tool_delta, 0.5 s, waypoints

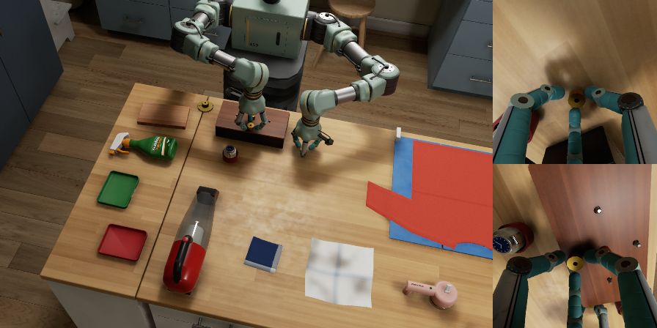R 62 1353 1174, 0 100 0, 85 0 53, 31, tips 0 -24 146, 21 12 147, -20 12 146. L 257 1421 1125, 0 100 0, -24 0 -97, 33, tips 0 25 147, 21 -13 146, -21 -12 146. Base. Camera 1439, 3 80 59, 100 -3 0

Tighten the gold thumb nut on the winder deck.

R501500500500500357501t500500500i500500500m500500500 L500500500500500500499i500500500m500500500 B500499500
